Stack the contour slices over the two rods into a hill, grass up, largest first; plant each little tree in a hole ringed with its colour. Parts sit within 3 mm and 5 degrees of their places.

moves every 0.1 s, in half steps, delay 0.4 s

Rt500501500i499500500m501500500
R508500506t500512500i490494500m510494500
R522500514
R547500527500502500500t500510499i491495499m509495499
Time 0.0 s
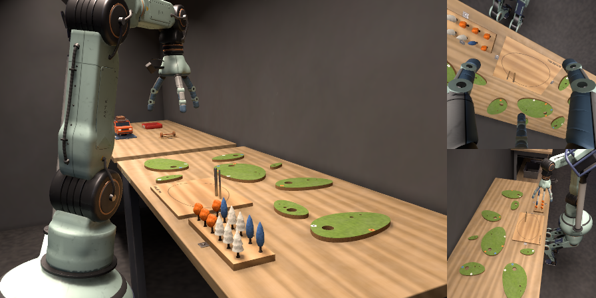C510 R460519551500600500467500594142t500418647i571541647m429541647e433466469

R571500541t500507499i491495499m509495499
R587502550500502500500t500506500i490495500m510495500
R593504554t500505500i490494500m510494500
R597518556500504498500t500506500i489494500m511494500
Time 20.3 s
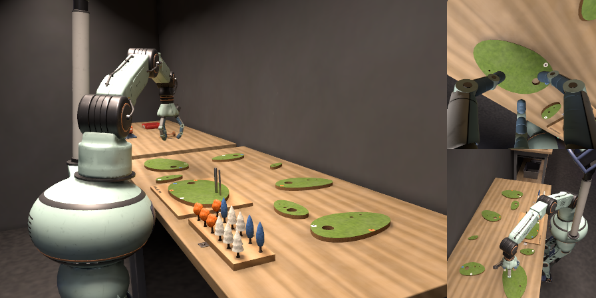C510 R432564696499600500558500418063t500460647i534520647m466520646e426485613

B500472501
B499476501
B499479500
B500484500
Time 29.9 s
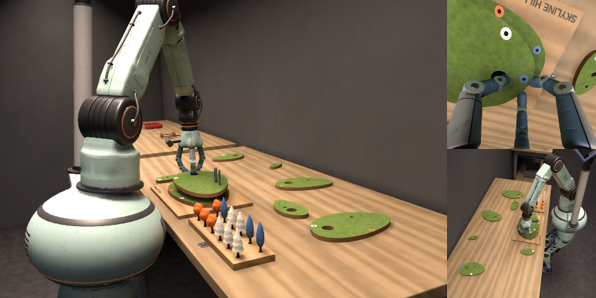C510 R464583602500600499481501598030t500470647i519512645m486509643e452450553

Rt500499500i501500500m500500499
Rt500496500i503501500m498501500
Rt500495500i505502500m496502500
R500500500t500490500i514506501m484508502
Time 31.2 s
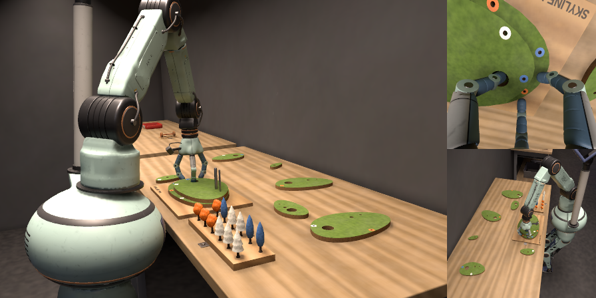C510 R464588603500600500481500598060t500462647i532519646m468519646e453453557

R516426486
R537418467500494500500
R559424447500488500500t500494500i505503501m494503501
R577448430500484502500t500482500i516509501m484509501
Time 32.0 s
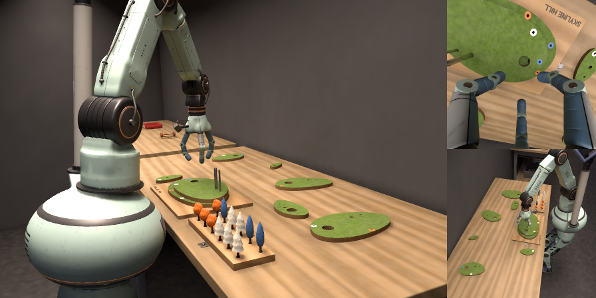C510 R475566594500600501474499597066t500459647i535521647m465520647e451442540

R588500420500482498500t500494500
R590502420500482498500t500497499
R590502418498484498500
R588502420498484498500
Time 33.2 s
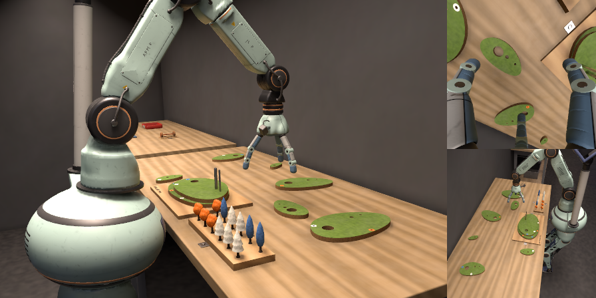C510 R534564541499600501440499580142t500418646i571541647m429541647e473443519

R588504420498484498500
R586518420498484498500
R583536424500484498500
R573554435500486500500
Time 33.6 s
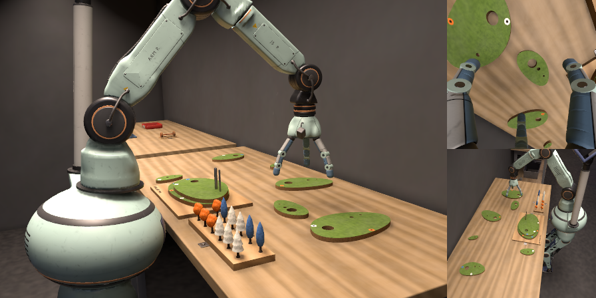C510 R554564524499600501430499572142t500418646i571541647m429541647e484449512

R559562447498490498500
R535552467498494498500
R516534486500496498500
R506516498
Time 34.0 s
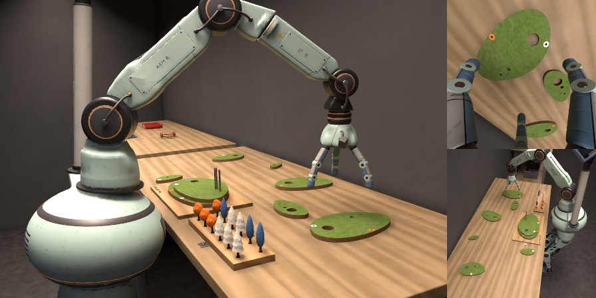C510 R573569507499600501422499562142t500418646i571541647m429541647e496461505

R502506500
hold
hold
R498510500
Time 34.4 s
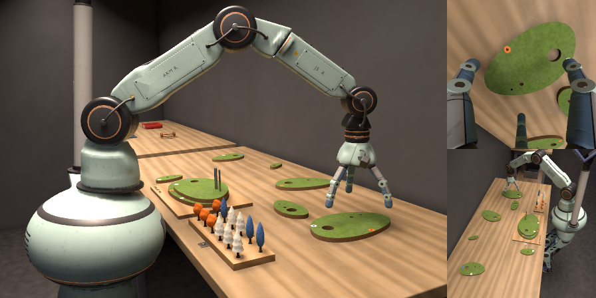C510 R579579501499600500419499559142t500418646i571541647m429541647e505472501

R498522500
R500536500
R500546502
R500548502
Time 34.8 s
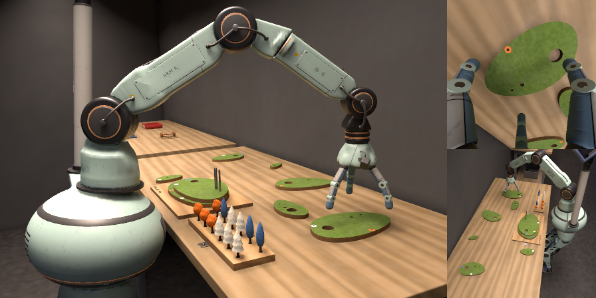C510 R580580501500600500419500559142t500418646i571541647m429541647e505472501

R500544500t500506500i495498500m505497500
R500532500
R500520500t500505500i496498500m504498500
R500510500t500500501i500499500m501500500
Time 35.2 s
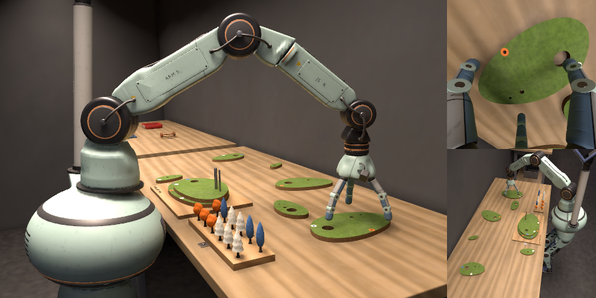C510 R579588501500600500419500559142t500418646i571541647m429541647e508476501

Rt500504502i495496502m506496502
Rt500508503i490494504m511493504
Rt500511503i486493504m514491504
R500498500m513492504
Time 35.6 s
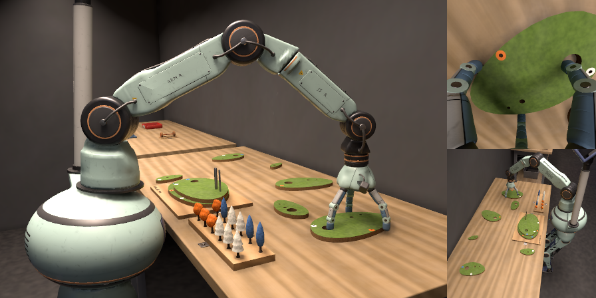C510 R580594501500600500419500559140t500422646i567539646m432539646e510480501

R500486500
R500466500i488493503
R496440502500502500500
R488422508500506500500
R464412525500516500500
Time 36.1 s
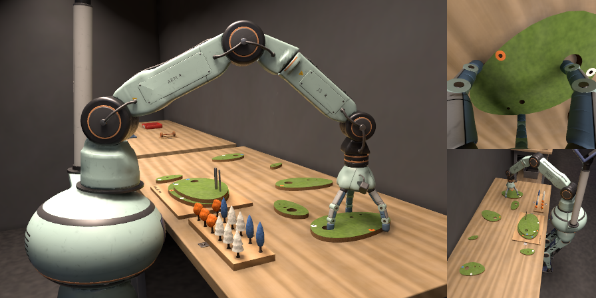C510 R580594501500600500419500559138t500423647i566538647m433538647e510480501

R439412543500528502500
R419426558500538502500
R405448564500544502500
R399472568500548502500
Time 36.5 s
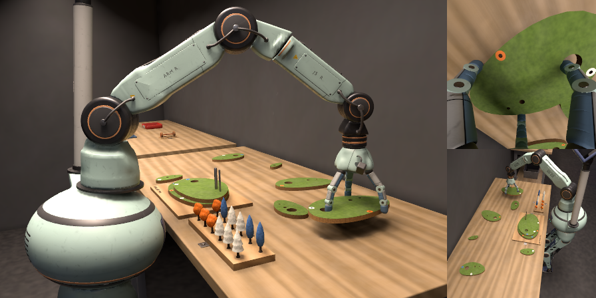C510 R577580502500600500422500562138t500423647i566538647m433538647e505472502

R399490570500548502500
R399498572500548502500
R397500570500548502500
R399500570500548502500
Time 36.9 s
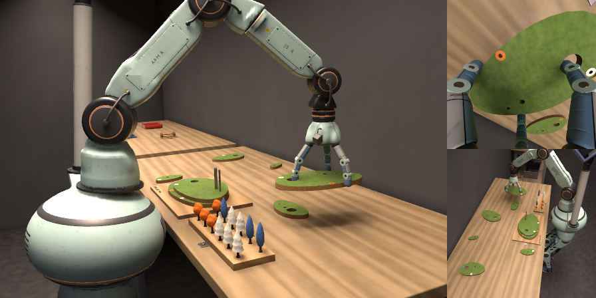C510 R559566515501600500443500582138t500423647i566538647m433538647e490455507

R397500570502548500500
R399500570502546500500
R399500570502548502500
R399502570502548502500t500509502i488494503m513491503
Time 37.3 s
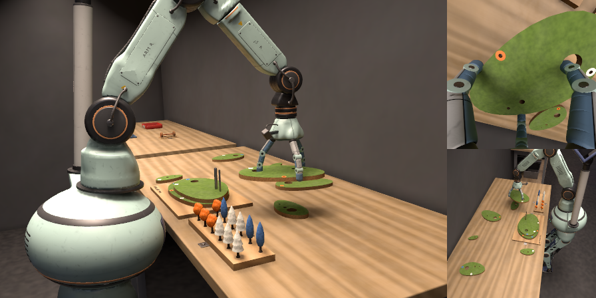C510 R536565530500600500477500597138t500423647i566538647m433538647e476445513

R399500570500546502500
R399500570500546502500
R401500568502546502500
R407500566502544502500
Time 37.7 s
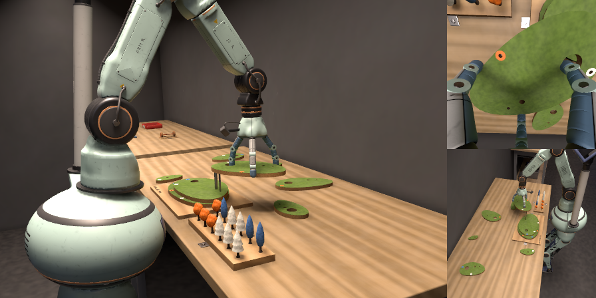C510 R514565545501600500513500599138t500423647i566538647m433538647e464438517

R415500560502540502500
R435500545502530502500
R459500529502520502500
R480500516
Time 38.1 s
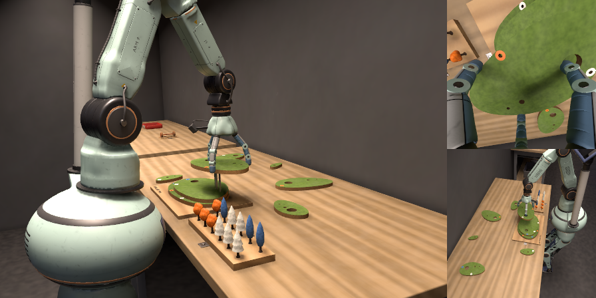C510 R492565559501600500547500588138t500422647i566538647m433538647e454435520

hold
hold
hold
R500506500
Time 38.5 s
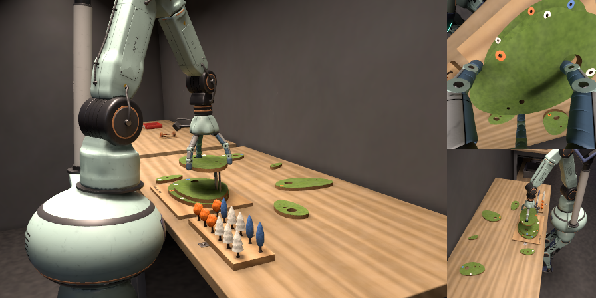C510 R479565567501600500564499577138t500422647i566538647m433538647e449435523

R500512500
R500516500
R500518500
R500516500
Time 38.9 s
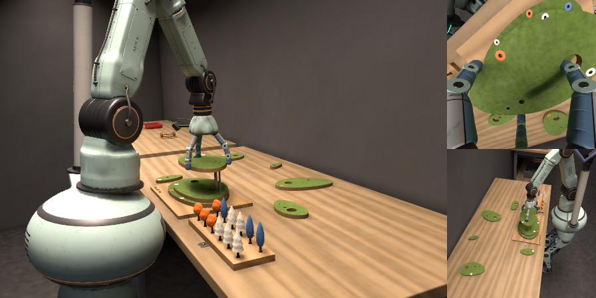C510 R479565568500600500563499577138t500422647i566538647m433538647e449435523

R500512500
hold
hold
hold
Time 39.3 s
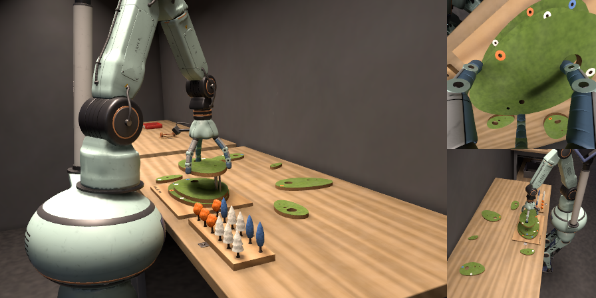C510 R479569568500600500563500577138t500422647i566538647m433538647e451436525

R500510500
R500522500
R500534502
R500544500
R500546500
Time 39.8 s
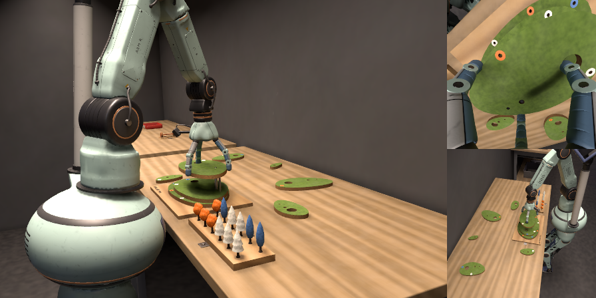C510 R479570568500600500563500577138t500422647i566538647m433538647e452436526

R500542500
R500532500
R500520500t500507502i491495503m510494503
R500510500t500502501i497498501m503498501
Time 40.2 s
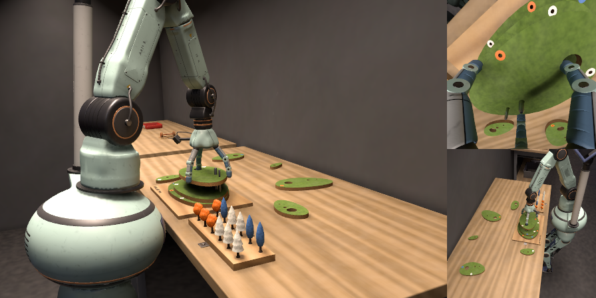C510 R479578568500600500563500577138t500422647i566538647m433538647e456440532

Rt500499500i501501500m499501500
Rt500497500i503502500m497502500
Rt500497500m497502500
hold
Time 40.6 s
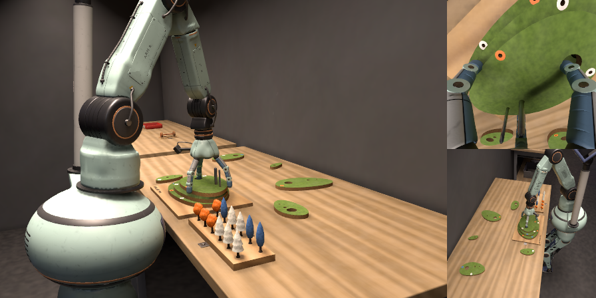C510 R479585568500600500563500577138t500422647i566538647m433538647e460443537

hold
Ri501501500m500501500
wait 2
R500484500
R502466500
R510444504500498500500
R524428510500492502500
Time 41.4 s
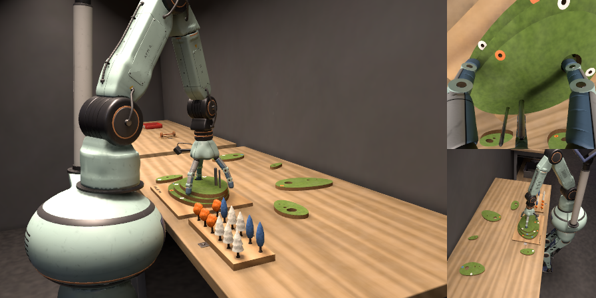C510 R479585568500600500563499577142t500418647i571541647m429541646e460444537

R550428519500482502500
R579438530498474500500
R599462538498470500500
R607486542500466500500
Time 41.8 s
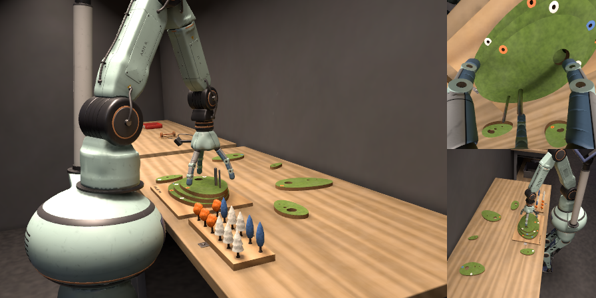C510 R481576569500600501562499578142t500418647i571541647m429541646e457440532

R611498544500464498500
R611500542500464498500
R611502542500464498500
R609502542502464498500
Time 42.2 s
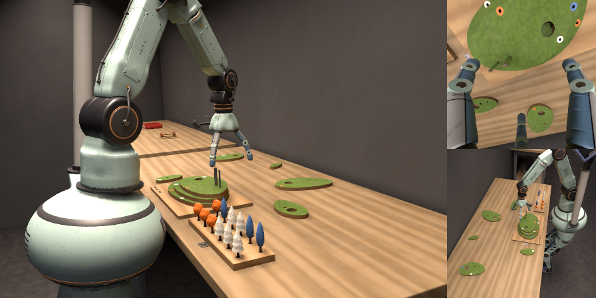C510 R498564576499600500545500589142t500418647i571541647m429541646e458439529

R611502544502464498500
R611504544500464498500
R609520542500464498500
R603538540502466498500
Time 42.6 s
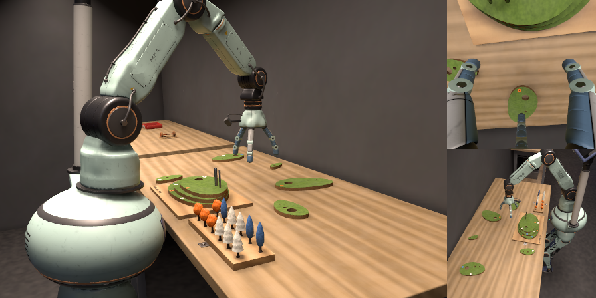C510 R523564585499600500519500598142t500418647i571541647m429541646e471449537

R591554536502470498500
R573560529500476498500
R544552517500486498500
R520536510502494498500
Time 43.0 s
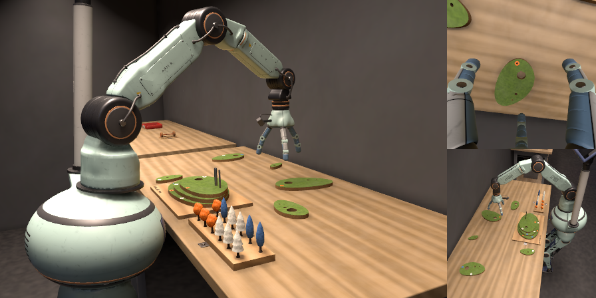C510 R547567595499600500491500600142t500418647i571541647m429541646e485464544

R506516504
hold
hold
R498510502
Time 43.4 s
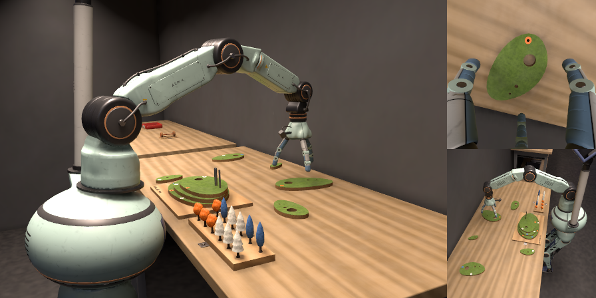C510 R560578600499600500476500597142t500418647i571541647m429541646e496485550

R498522502
R500536500
R500546500
R500548500
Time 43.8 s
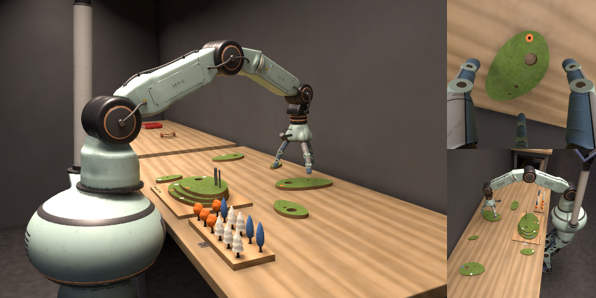C510 R560579601500600501476499597142t500418647i571541647m429541646e496486550

R500542500t500505500i496498499m505497500
R500532500
R500520500t500505500i497498499
Rt500500501i499499500
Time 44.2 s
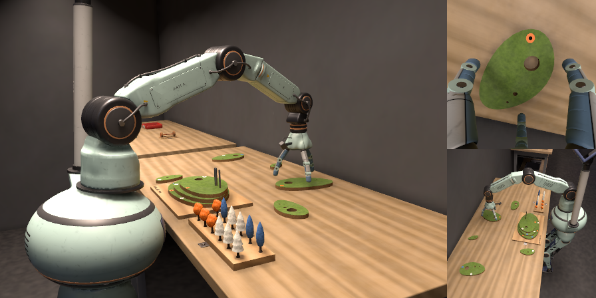C510 R560588601500600500476500597142t500418647i571541647m429541646e498490551

R500506500t500504502i494496503m506496503
R500502500t500508503i489493504m511493504
Rt500510502i487492504m513491504
R500498498
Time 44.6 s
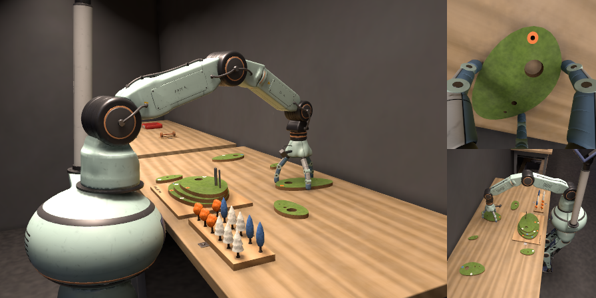C510 R560594601500600500476499597141t500421646i568540646m433539646e499494552

R500484500m511492503
R500464500t500510503
R494438498500502500500
R484418494500508500500
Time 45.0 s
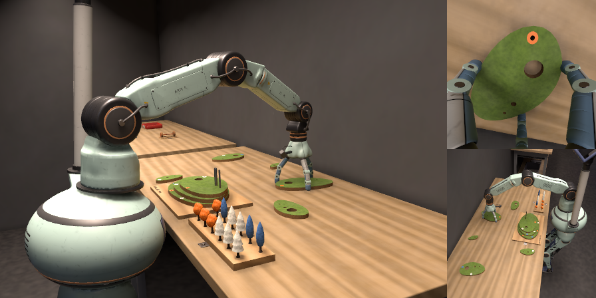C510 R560594601500600501476499597138t500421647i566539647m435538647e499494552

R454408487500520500500
R424412477498534500500
R399428468498544500500i490492503
R387452464500552502500
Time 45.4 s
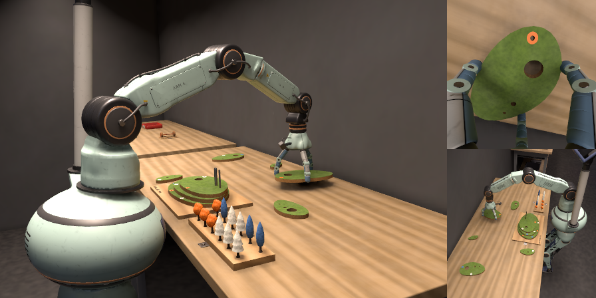C510 R559584600500600501477499597138t500421647i566539647m435538647e497489551

R381476462500554502500
R379492462500554502500
R377498462500556502500i490492503m510491503
R379500462498556502500
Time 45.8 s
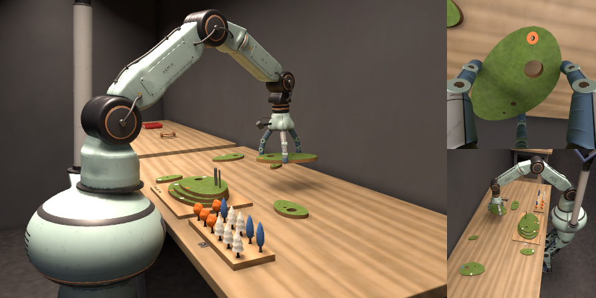C510 R542567595501600501505499600138t500421647i566539647m435538647e486466545

R379500462498554502500
R381500462500554502500
R385500464500552502500
R397500468500546502500
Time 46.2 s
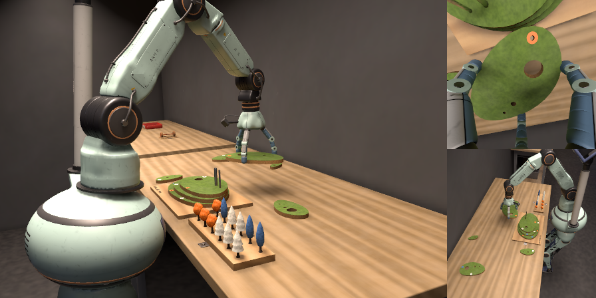C510 R515565586501600501545499589138t500421647i566538647m435538647e470449538

R422500476500536502500i491491503m510491503
R450500483500524502500
R476502492498512502500
hold
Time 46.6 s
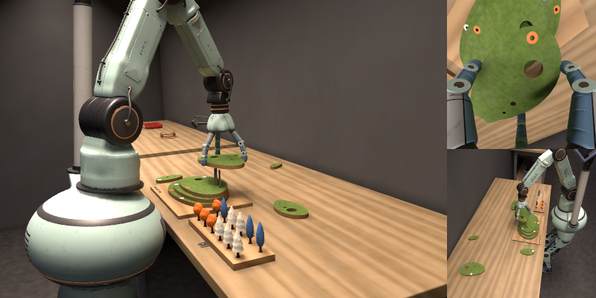C510 R490565578501600501576499565138t500421647i566538647m434538647e457439531

hold
hold
R500504500
R500510502
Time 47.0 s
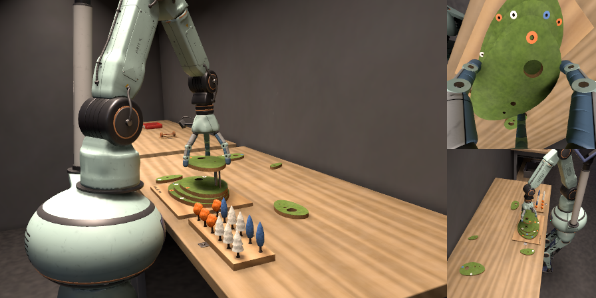C510 R481565574501600500585499552138t500421647i566538647m435537647e451436527

R500516502502500500500m508491503
R500518502
R500516500
R500512500
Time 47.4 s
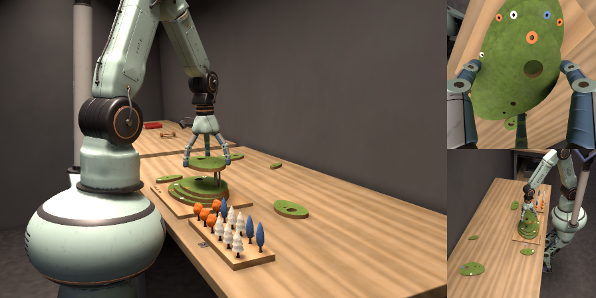C510 R481566574500600500585500552138t500421647i566538647m435537647e451437527

hold
hold
R500500500
hold
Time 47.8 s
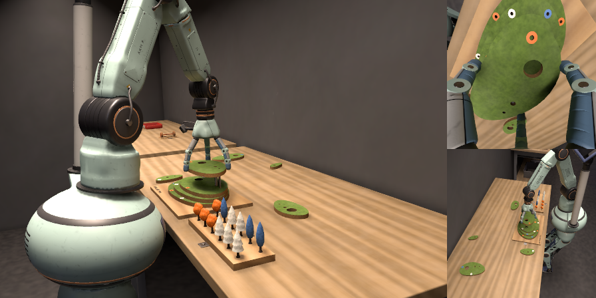C510 R481570575500600501585499552138t500420647i566538647m434537647e453438530

R500502500
R500508500i492491503
R500516500
R500528500
R500536500498500500500
R500536500
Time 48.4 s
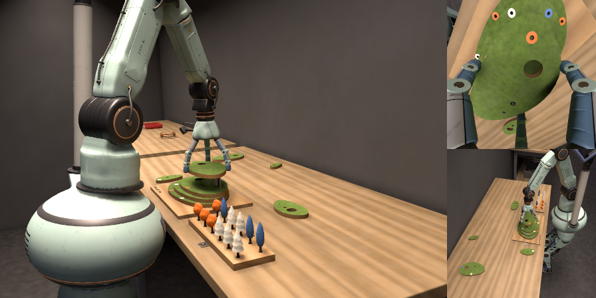C510 R481571575500600501585499552138t500420647i566538647m434537647e454438530

R500532500
R500524500
R500516500t500509502i494493502m506494502
R500508500t500503501i498498501m502498501
